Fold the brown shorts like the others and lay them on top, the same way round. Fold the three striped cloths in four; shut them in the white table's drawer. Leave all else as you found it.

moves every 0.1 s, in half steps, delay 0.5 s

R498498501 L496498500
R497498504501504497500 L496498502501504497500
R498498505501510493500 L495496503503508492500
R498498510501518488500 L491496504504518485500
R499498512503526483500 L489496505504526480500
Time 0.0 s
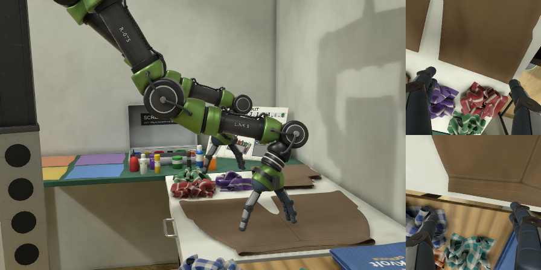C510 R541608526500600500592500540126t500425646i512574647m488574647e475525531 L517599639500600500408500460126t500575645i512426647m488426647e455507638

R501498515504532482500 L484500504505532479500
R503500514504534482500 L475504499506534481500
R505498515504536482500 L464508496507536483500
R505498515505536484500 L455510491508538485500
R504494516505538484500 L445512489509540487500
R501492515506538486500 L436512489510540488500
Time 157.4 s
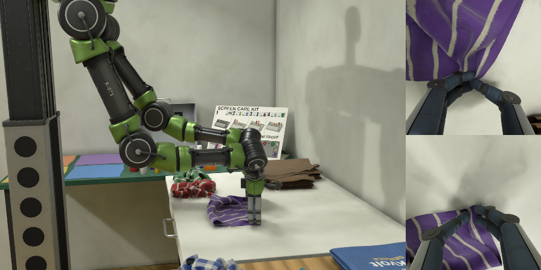C510 R540629587500600499481499402008t500485645i512510646m488510646e453562553 L542630645503600498500502600000t500503639i512494643m488494643e458551645

Rt500501500i500498499m500497500
Rt500513494i500488495m500490495 L497504499m500517492
R497506499t500524486i500478489m500481489
Rt500531479i500472484m500475484
Lm500517491
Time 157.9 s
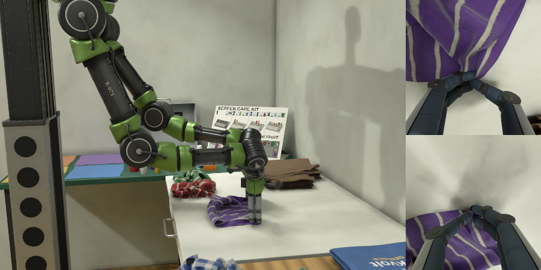C510 R540629588500600498481499402000t500489646i512506647m488505647e453562553 L542630644503600498500502600000t500503639i512494643m488494643e459551645

Rt500529481
Ri500476486m500476486
hold
hold
R496492500501500497500 L495494498501502497500
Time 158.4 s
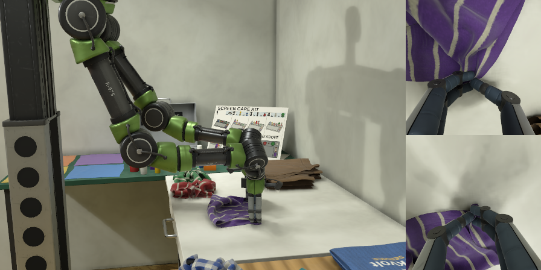C510 R540629588500600498481498402000t500493644i512502646m488503646e453562553 L542630643503600498500502600000t500503639i512494643m488494643e459551645

R494480501501498493500 L495480498502502495500
R494462501502498486500 L492460497503502492500
R491448500502496481500 L489442496503500487500t500481489i500518491
R488442499501496479500 L487436496503500483500
R489438501499494476500 L485436496503498479500m500518491
R491440500498494474500 L484438499501498475500t500481488
R491442500500492473500 L482440500500496473500i500519490
R488444499500492473500 L479442499500496473500
R488442499500492473500 L479444499500496473500
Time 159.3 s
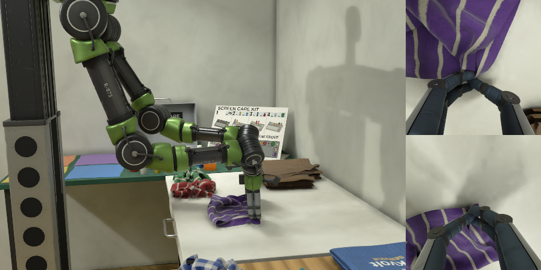C510 R540624588506600499482500402000t500493644i512502646m488502646e449563552 L542625643507600499501501600000t500503640i512493644m488494644e454554645

R488444499497492472500 L479444499500496473500
R490444498497494472500 L481444498500496473500
R491444500499494471500 L483446497500496473500
R493446499500494473500 L484446499500496473500
R493446499500492473500 L487448500500496473500
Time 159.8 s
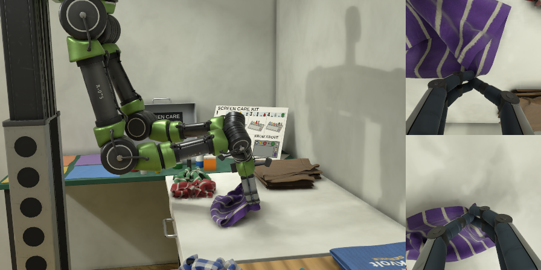C510 R539612588524597500487503401000t500493644i512502646m488502646e439566550 L539612643524597500499500600000t500502640i512493644m488494644e442560647

R496446500500492473500 L491446500501496470500
R496446500499494471500 L493446499502498472500
R497446499499494471500 L493446499502498472500
R497448499499494471500 L493446499502498472500
R500448500500494473500 L494448501502496472500
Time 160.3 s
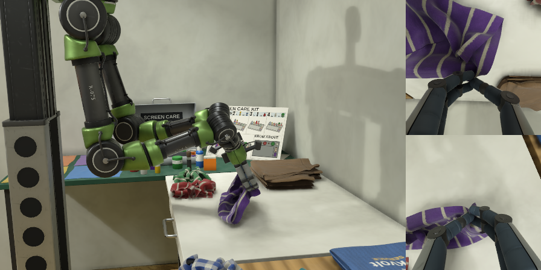C510 R537601587541591501492504400000t500493644i512501646m488502646e430567548 L536602642541591501496500600000t500502640i512493644m488494644e431564649

R500448500500494473500 L496448500502496472500
R503448501499494471500 L496450500502496472500
R503448501499494471500 L496450500502498472500
R503448501499494471500 L496448500504498471500
R504446500499494471500 L494448501504496471500
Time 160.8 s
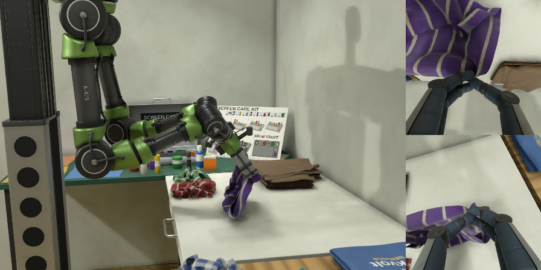C510 R537589587560580503499505400000t500493644i512501646m488502646e423567547 L535589642560580503494500600000t500502640i512493644m488494644e423566650

R506448499499494471500 L496446500502496472500
R507448501500496473500 L496448500502496472500
R507448501500496473500 L498448501502498472500
R510444502501496470500 L503446501504498471500
R514444502501496470500 L507444501504498471500
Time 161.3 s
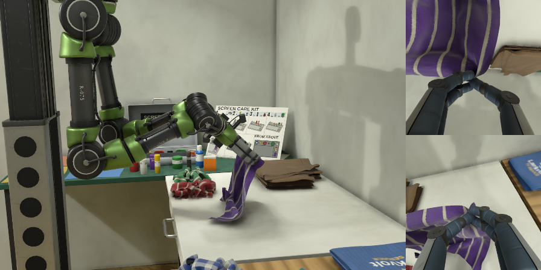C510 R538578587574567506504504400000t500493644i512501645m488502646e418567545 L534578642574567506492500600000t500502640i512493644m488494644e418566652

R521444503501496470500 L513444500504496471500
R526444503499496471500 L519444502504496471500
R530444503499496471500 L524444504504496471500
R530446503500496473500 L527446504503498474500
R529454504502496477500 L522452504502498477500
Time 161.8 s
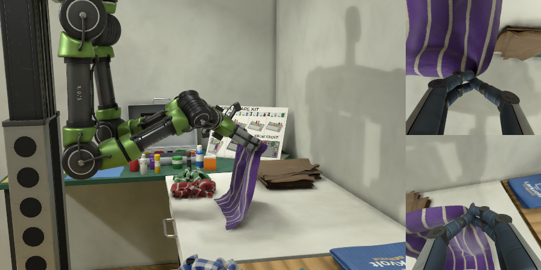C510 R540567588586551509509503400000t500493644i512501645m488502646e415567545 L535567642586551509490500599000t500502640i512493644m488494644e414567653

R521462503502496481500 L517462503502498481500
R513476503500498487500 L510476502
hold
hold
hold
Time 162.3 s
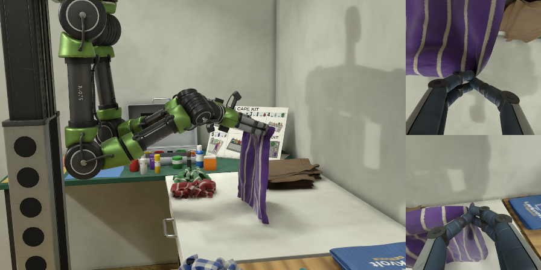C510 R546555588594533512512501401000t500493644i512501645m488502646e418567545 L539555643594533512487500599000t500502640i512493644m488494644e415567652

hold
hold
hold
hold
hold
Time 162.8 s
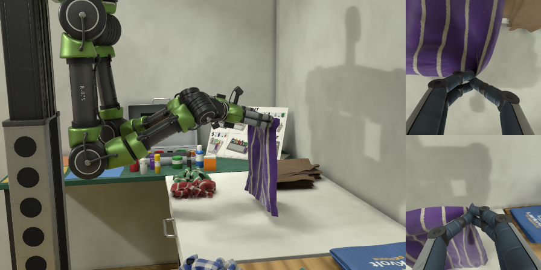C510 R550550589596524513514500401000t500493644i512501645m488502646e420567546 L542550643596525513487500599000t500502640i512493644m488494644e417567652

hold
R508500503 L507500501
R519504506 L520504504
R533514508 L534512505501500497500
R538524508 L539522507
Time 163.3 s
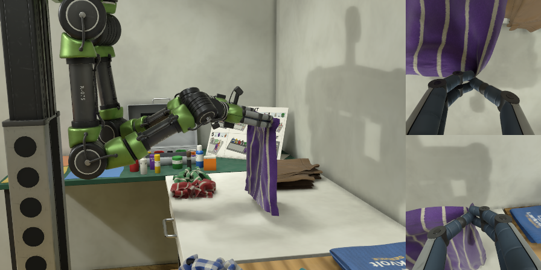C510 R550550589596524513514500401000t500493644i512501645m488502646e420567546 L542550643596525513487500599000t500502640i512493644m488494644e417567652

R529538504 L529538504
R510548502 L510548502500498500500
R488552499501500502500 L490552498
R474550497499500503500 L474550497499500503500
R462544496 L462546496
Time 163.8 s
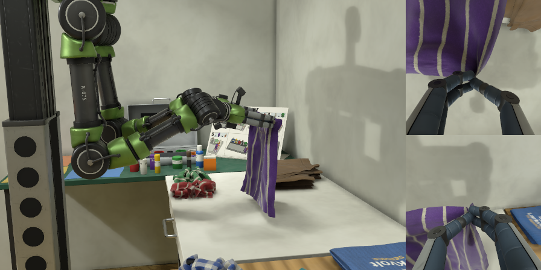C510 R552551590596524513514500401000t500493644i512501645m488502646e422567546 L545551644596524513486500599000t500502640i512493644m488494644e419566651

R455540496499500503500 L455540496500500504500
R451538496500500504500 L453536495500500504500
R450534494500500504500 L450534494500500504500
R449534492500500504500 L449534492498500505500
R449534492500500504500 L448534495
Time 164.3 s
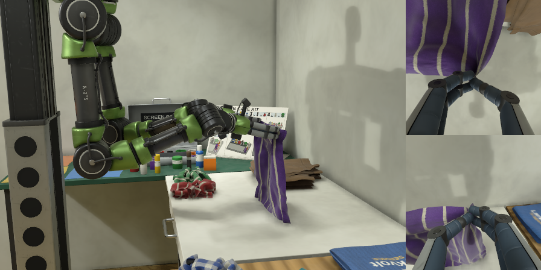C510 R555560590596525513514500401000t500493644i512501645m488502646e422567546 L547560644596524514486500599000t500502640i512493644m488494644e418566651

R447534493498500505500 L448534495498500505500
R448534495 L448534495500500504500
R447532493498500505500 L449534492500500504500
R447532493 L449534492500500504500
R447532493500500504500 L447532493500500504500
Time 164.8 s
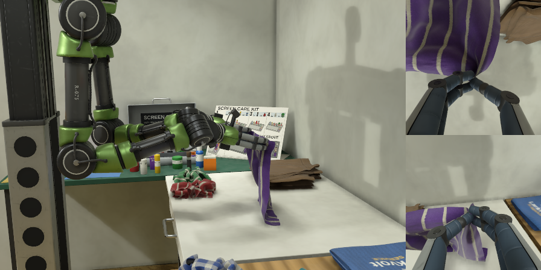C510 R545569589595528513514500401000t500493644i512501645m488502646e412566544 L538568643595527513486500599000t500502640i512493644m488494644e410567654

R447532493500500504500 L447532493498500505500
R447532493500500504500 L447530493498500505500
R445530494500500504500 L445530494
R445530494500500504500 L445530494500500504500
R447530493498500505500 L445530494500500504500
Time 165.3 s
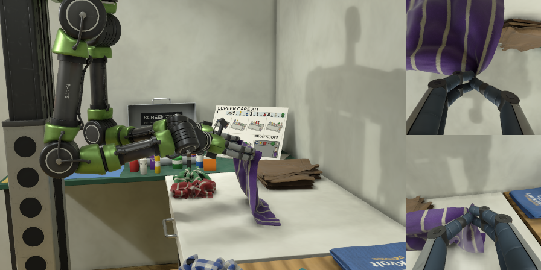C510 R535576587594531513514500401000t500493644i512501645m488502646e401565541 L527576641594531513486500599000t500502640i512493644m488494644e403567659

R447530493 L447530493500500504500
R447530493498500505500 L447530493498500505500
R445528494 L447530493498500505500
R445528494500500504500 L447530493498500505500m500518490
R445528492500500504500 L445530494500500504500
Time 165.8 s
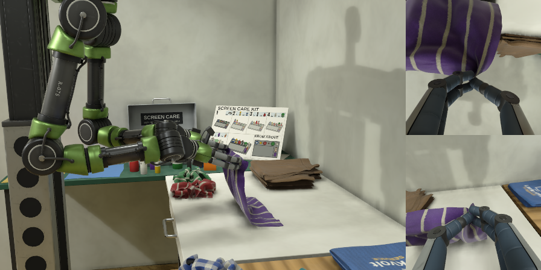C510 R524583586593535513514501401000t500493644i512501645m488502646e391561538 L516583640593534513486500599000t500502640i512493644m488494644e396566664

R447528493500500504500 L447528493500500504500
R453524492498500505500 L454524494500500504500
R462520495 L464520496500500504500
L477512498
R488506499
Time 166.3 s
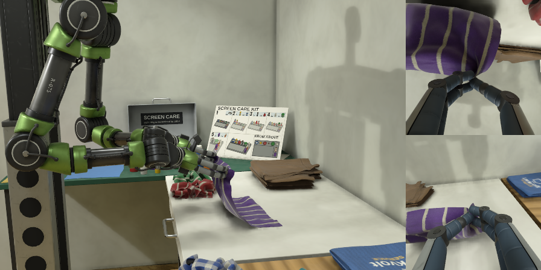C510 R513589584592538513514500401000t500493644i512501645m488502646e383557534 L505589638592537513486500599000t500502640i512493644m488494644e392565670

hold
hold
hold
hold
hold
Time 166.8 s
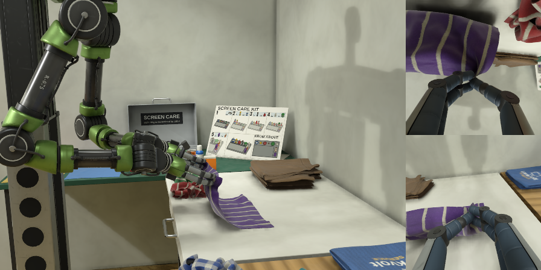C510 R504594583590541512514500401000t500493644i512501645m488502646e376553530 L497594637591540513486500599000t500502640i512493644m488494644e390564675

L502500499
hold
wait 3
R493500499501500502500 L493500499499500503500
R487500497 L486500498
R478500496500500504500 L476500496498500505500
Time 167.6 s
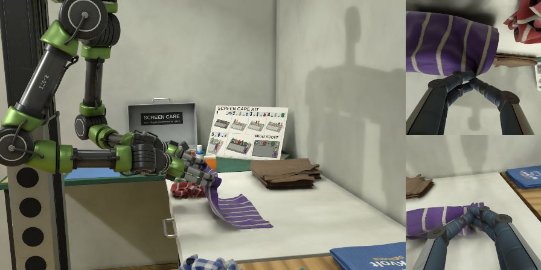C510 R503594583590541512514500401000t500493644i512501645m488502646e376553530 L496594637591540513486500599000t500502640i512493644m488494644e390564675

R470502495499500507500 L470500495499500507500
R468502494498498510500 L466500495498500510500
R468500494498498510500 L466500495498500510500
R468500494498500510500 L467500496498500510500
R469502496499500507500 L467500496500500509500
R471502496499500507500 L471500496499500507500
R478502496 L476500496498500505500
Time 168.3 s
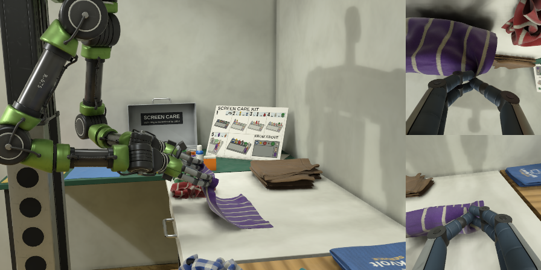C510 R501594582589543513514500401000t500493644i512501645m488502646e374552528 L493595636589543513486500599000t500502640i512493644m488494644e390563676

R486500498 L486500498
L493500499
hold
hold
hold
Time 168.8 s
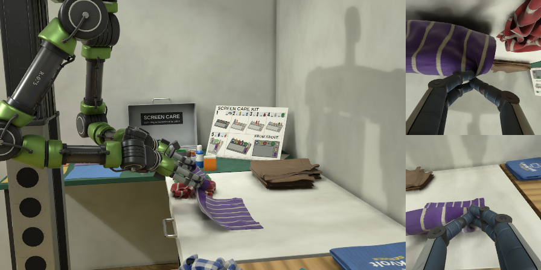C510 R494595581586549513514500401000t500493644i512501646m488502646e370549526 L486595635587549512486500599000t500502640i512493644m488494644e390562680

hold
hold
R502500499
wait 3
R510500502500500504500 L509500500500500504500
R519500502498500510500 L521500501500500509500
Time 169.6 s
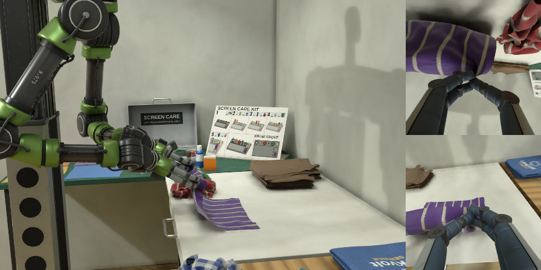C510 R492595581586550513514500401000t500493644i512501646m488502646e369548525 L484595635586550512486500599000t500502640i512493644m488494644e390562681

R533500504497500517500 L535500503499500516500
R545502504497500521500 L546502502497500521500
R549506504496500524500 L551506504496500524500
R551508504495500525500 L554508504496500524500
R551514504495500525500 L552512505496500524500
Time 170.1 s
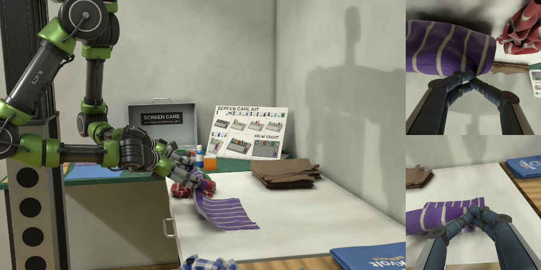C510 R493595581586550513514500401000t500493644i512501646m488502646e370548525 L485595635586550512486500599000t500502640i512493644m488494644e390562681

R548518503496502524500 L549516504496500524500
R547524504496502524500 L545524504497500521500
R542528504497500521500 L542528504497500521500
R540532504497500521500 L538534505497500521500
R536534504497500521500 L538534504497500521500
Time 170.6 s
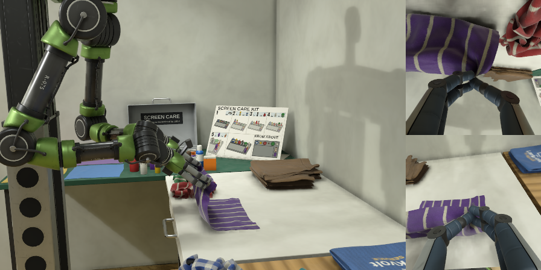C510 R501596582578562512514500401000t500494644i512501646m488502646e378555533 L493596636578562511486500599000t500502640i512493644m488494644e391564672

R536536504497500521500 L536536504498500519500
R536538504496500520500 L534538505498500519500
R536538504496500520500 L534538505496500520500
R536536504497500521500 L536536504497500521500
R536534504496500524500 L536534504496500524500
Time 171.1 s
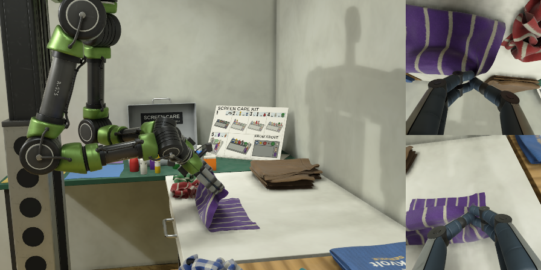C510 R510602583566574509514500401000t500494644i512501646m488502646e392562539 L503602637566574509486500599000t500502640i512493644m488494644e398566663

R536532504496500524500i500477485 L536534504496500524500
R536530504497500526500 L536532504497500526500
R536530504497500526500 L536532504497500526500
R536530504496500527500 L534530505497500526500
R536530504496500527500 L534530505496500527500
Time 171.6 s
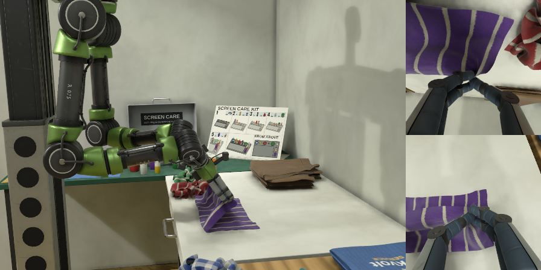C510 R518610583555583508514500401000t500494644i512501646m488502646e406566543 L510610637555583508486500599000t500502640i512493644m488494644e406567656

R534530505496500527500 L534530505496500527500
R533530504497500526500 L536530504496500527500
R533530504497500526500 L534530505497500526500
R531530504497500526500 L533530504496500524500
R527526504496500524500 L527526504497500521500
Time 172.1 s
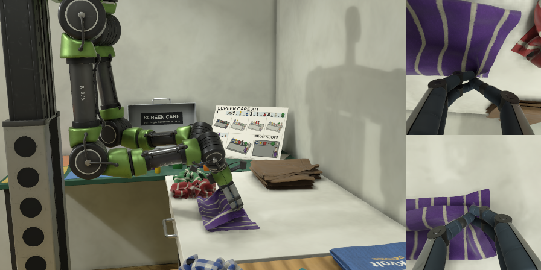C510 R525617584540591506514500401000t500494643i512501646m488502646e422567546 L517617638540591506486499599000t500502640i512493644m488494644e419566651

R522520504496500520500 L521520503497500517500
R513512503 L513512503499500512500
hold
Rt500527482
L496498500
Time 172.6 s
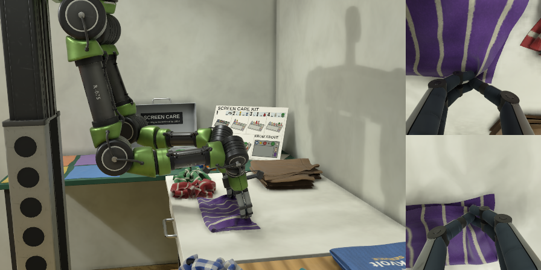C510 R533624585520598503514500401000t500494643i512501646m488502646e439566550 L525624639520598503486500599000t500502640i512493644m488494644e434563647

hold
hold
hold
R501502502497500504500 L500502500497500504500
R503504501496500509500 L501502502494500505500
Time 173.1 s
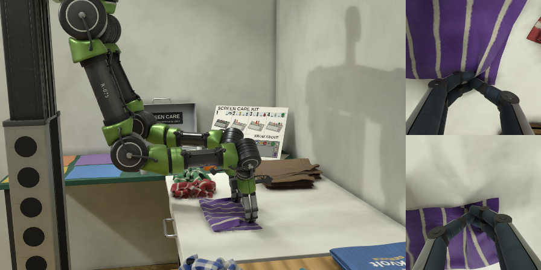C510 R535627586511599502514500401000t500494643i512501646m488502646e447564551 L528627640512599502486499599000t500502640i512493644m488494644e442560645

R503506501495500512500 L501504502491500509500
R503506501493500513500 L502504504491500509500
R503506501496500509500
L501500502497500504500
hold
hold
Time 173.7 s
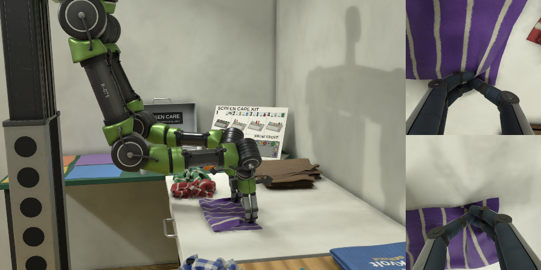C510 R536627586510600501514499401000t500494643i512501646m488502646e448563551 L528627639510599501486500599000t500502640i512493644m488494644e442560645

hold
hold
Rt500526483i500478486m500478487 L498500501t500482489i500518491m500518490
R499500498t500514491i500490492m500490493 L497500504t500493496i500508496m500508496
R497498495t500492500i500512499m500512500 L496500506t500514504i500490501m500490501
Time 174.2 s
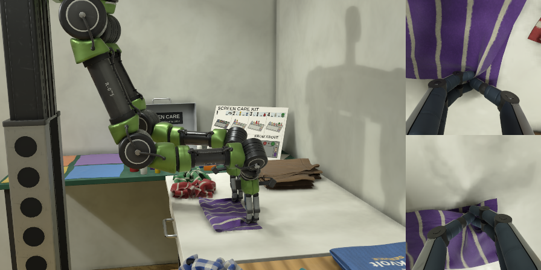C510 R536628586504600498514497401000t500494643i512502646m488502646e452562552 L528628640506600497486504599000t500502640i512493644m488494644e445559646

R498498492t500477502i500519500m500525501 L497500508t500527505i500479502m500478502
R498498492t500474503i500527501m500526501 L497498508t500530506i500477503m500476502
R499500494i500522501m500520501 L497498508t500519503i500484502m500484502
R499500494t500492501i500512501m500509501 L497498508t500507501i500493501
R500500491i500504500 L496498509
R500498491 L497498508
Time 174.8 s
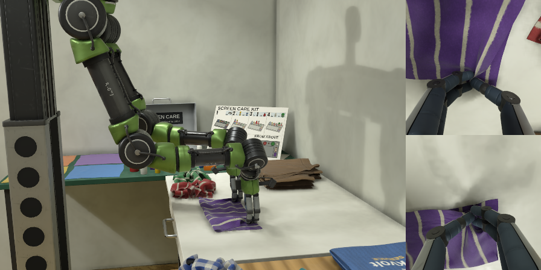C510 R536628585504600498514497401000t500492642i512506645m488506645e452562552 L528628640506600497486504599000t500507641i512490644m488490645e445559646

R500498491t500501500i500499500 L497500508
R500500491 L497500508
Rt500501500 L497500508
R498500492 L497500508
R498498492t500501500 L497500508
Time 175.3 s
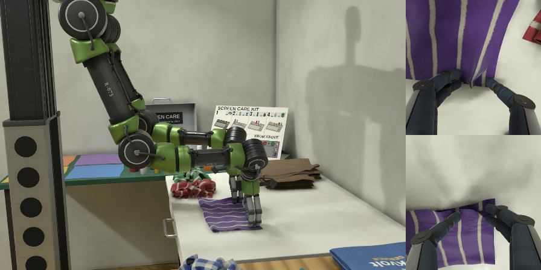C510 R536628584504600498514497401043t500469645i512530647m488529647e452562552 L528628642506600497486504599043t500531646i512471647m488471647e444559647

R498500492 L497500508
L498500505
hold
Li500501500
Rt500501500m500500499
